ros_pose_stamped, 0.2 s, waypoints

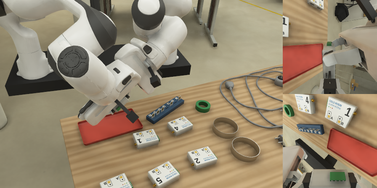R 674 1 147, -45 38 -81, 31 -78 -54, 55. L 618 31 170, 35 -76 -55, 11 -55 83, 0. Camera 1254 -74 610, -78 20 -59, 23 97 1
right_pose: {position: {x: 0.6738, y: 0.0010, z: 0.1469}, orientation: {x: -0.926, y: -0.215, z: 0.186, w: 0.249}}
right_gripper: {position: 0.0549}
left_pose: {position: {x: 0.6182, y: 0.0315, z: 0.1704}, orientation: {x: 0.870, y: 0.131, z: 0.130, w: 0.457}}
left_gripper: {position: 0.0000}

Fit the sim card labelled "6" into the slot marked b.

right_pose: {position: {x: 0.6737, y: 0.0014, z: 0.1473}, orientation: {x: -0.926, y: -0.215, z: 0.186, w: 0.250}}
right_gripper: {position: 0.0448}
left_pose: {position: {x: 0.6195, y: 0.0276, z: 0.1670}, orientation: {x: 0.870, y: 0.132, z: 0.130, w: 0.457}}
